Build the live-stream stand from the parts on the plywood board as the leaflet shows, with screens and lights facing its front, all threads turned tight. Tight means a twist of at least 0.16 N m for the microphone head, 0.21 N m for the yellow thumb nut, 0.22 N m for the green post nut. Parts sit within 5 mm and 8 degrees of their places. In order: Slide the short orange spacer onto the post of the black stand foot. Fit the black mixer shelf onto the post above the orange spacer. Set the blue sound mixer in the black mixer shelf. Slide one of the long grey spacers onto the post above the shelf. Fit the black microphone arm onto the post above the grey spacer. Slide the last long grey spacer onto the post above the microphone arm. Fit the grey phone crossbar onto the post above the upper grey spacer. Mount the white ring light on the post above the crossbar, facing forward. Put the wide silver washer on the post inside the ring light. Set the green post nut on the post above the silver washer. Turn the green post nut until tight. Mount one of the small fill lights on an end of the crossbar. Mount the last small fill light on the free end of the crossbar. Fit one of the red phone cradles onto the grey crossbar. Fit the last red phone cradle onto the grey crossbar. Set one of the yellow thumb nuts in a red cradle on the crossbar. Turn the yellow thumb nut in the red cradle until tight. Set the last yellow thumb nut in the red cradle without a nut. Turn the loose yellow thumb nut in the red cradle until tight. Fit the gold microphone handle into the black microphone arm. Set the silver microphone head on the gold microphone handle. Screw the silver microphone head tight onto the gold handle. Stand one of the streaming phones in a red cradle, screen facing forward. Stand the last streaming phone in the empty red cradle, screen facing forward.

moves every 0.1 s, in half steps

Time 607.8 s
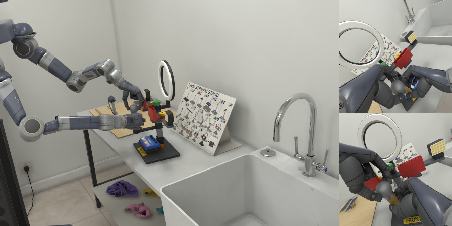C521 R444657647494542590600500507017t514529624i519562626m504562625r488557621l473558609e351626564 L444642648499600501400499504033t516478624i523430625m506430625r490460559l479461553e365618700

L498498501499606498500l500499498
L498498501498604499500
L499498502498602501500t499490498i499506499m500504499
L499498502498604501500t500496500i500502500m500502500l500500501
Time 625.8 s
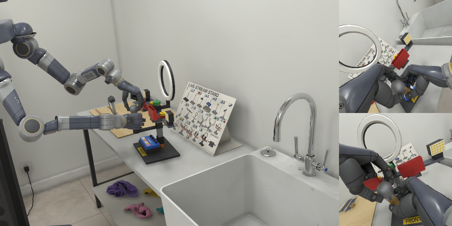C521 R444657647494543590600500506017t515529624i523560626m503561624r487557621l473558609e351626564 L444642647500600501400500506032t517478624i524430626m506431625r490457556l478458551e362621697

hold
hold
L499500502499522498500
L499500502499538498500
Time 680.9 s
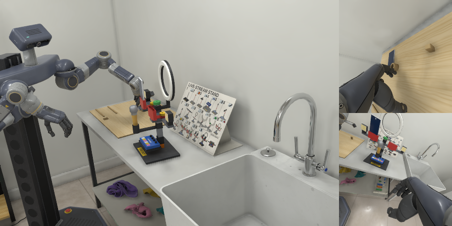C521 R373639579497598517599500517040t515519625i521575625m504574625r487575621l472577610e289636557 L436687773466593512467500406085t515503624i524403626m506404625r490460566l478461559e388609787

L503492557497468488500e479498514
L505492557496468487500e479500514
L505494557498466486500
L503494557500466485500
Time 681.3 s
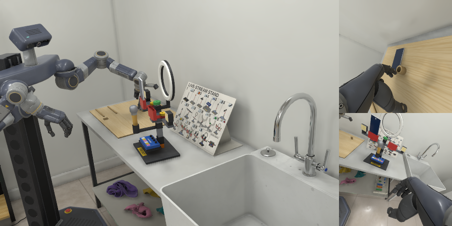C521 R373639579497598517599500517040t515519625i521575625m504574625r487575621l472577610e289636557 L438686785474597502492500400085t515503624i524403626m506404625r490460566l478461559e383609790

L503494557501468487500
L503492557501468487500
L504492559501466487500e488504508
L504494561503466487500e493502504
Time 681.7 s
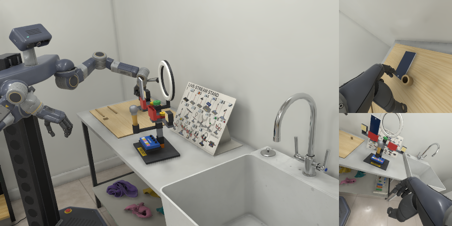C521 R373639579497598517599500517040t515519625i521575625m504574625r487575621l472577610e289636557 L439684798484599497518500402085t515503624i524403626m506404625r490460566l478461559e380611792

L505494563505468486500e497506503
L505496563505468486500e499510502
L505500563503470489500e502508499
L503504557504476491500
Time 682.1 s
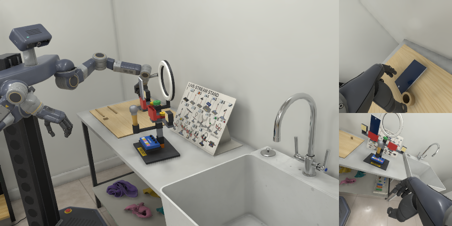C521 R373639579497598517599500517040t515519625i521575625m504574625r487575621l472577610e289636557 L441684812494600497540499408085t515503624i524403626m506404625r490460566l478461559e379612793

L504508551506480492500
L503516543504482493500
L502524537505484495500
L501530525503486495500
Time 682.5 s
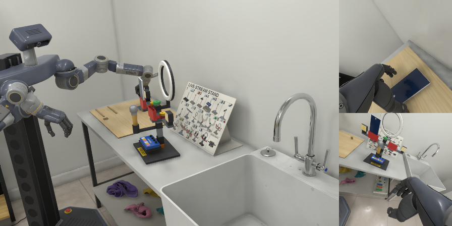C521 R373639579497598517599500517040t515519625i521575625m504574625r487575621l472577610e289636557 L442689821498600499552500415085t515503624i524403626m506404625r490460566l478461559e381617792

L499530513503490495500
L499516504
hold
L498498499
hold
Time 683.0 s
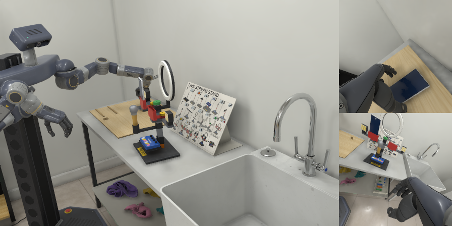C521 R373639579497598517599500517040t515519625i521575625m504574625r487575621l472577610e289636557 L442692822500600500555500416085t515503624i524403626m506404625r490460566l478461559e382620792

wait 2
L498500499
L497500497
hold
L498498499
hold
L499498498
